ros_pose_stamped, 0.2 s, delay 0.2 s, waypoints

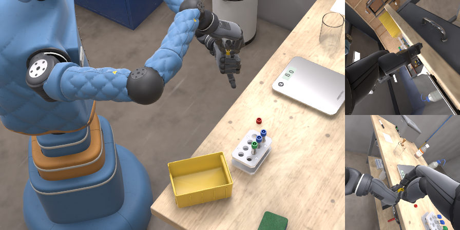R 599 -160 148, 1 0 -100, 100 0 1, 7, tips 16 34 124, 24 58 124, 6 57 123, -14 43 56. L 660 -187 76, 85 -52 -3, 52 85 -4, 0, tips 100 -61 76, 25 -44 55, 6 -43 51, -14 -44 54. Camera 314 -1375 1409, 5 62 -78, 98 -17 -7
right_pose: {position: {x: 0.5994, y: -0.1600, z: 0.1478}, orientation: {x: 0.708, y: 0.706, z: 0.003, w: 0.003}}
right_gripper: {position: 0.0069}
right_thumb: {thumb_x: 0.0158, thumb_y: 0.0339, thumb_z: 0.1242}
right_index: {index_x: 0.0245, index_y: 0.0576, index_z: 0.1242}
right_middle: {middle_x: 0.0056, middle_y: 0.0569, middle_z: 0.1233}
right_ring: {ring_x: -0.0136, ring_y: 0.0428, ring_z: 0.0565}
left_pose: {position: {x: 0.6604, y: -0.1865, z: 0.0765}, orientation: {x: 0.182, y: 0.693, z: -0.202, w: 0.668}}
left_gripper: {position: 0.0000}
left_thumb: {thumb_x: 0.1002, thumb_y: -0.0612, thumb_z: 0.0758}
left_index: {index_x: 0.0252, index_y: -0.0441, index_z: 0.0546}
left_middle: {middle_x: 0.0056, middle_y: -0.0432, middle_z: 0.0511}
left_ring: {ring_x: -0.0137, ring_y: -0.0436, ring_z: 0.0540}

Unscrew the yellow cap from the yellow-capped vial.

right_pose: {position: {x: 0.5948, y: -0.1632, z: 0.1478}, orientation: {x: 0.712, y: 0.702, z: -0.001, w: 0.001}}
right_gripper: {position: 0.0000}
right_thumb: {thumb_x: 0.0168, thumb_y: 0.0566, thumb_z: 0.1162}
right_index: {index_x: 0.0234, index_y: 0.0424, index_z: 0.1178}
right_middle: {middle_x: 0.0056, middle_y: 0.0433, middle_z: 0.1159}
right_ring: {ring_x: -0.0133, ring_y: 0.0419, ring_z: 0.0564}
left_pose: {position: {x: 0.6631, y: -0.1829, z: 0.0745}, orientation: {x: 0.173, y: 0.700, z: -0.217, w: 0.658}}
left_thumb: {thumb_x: 0.1038, thumb_y: -0.0550, thumb_z: 0.0750}
left_index: {index_x: 0.0253, index_y: -0.0455, index_z: 0.0542}
left_middle: {middle_x: 0.0056, middle_y: -0.0449, middle_z: 0.0503}
left_ring: {ring_x: -0.0137, ring_y: -0.0447, ring_z: 0.0525}
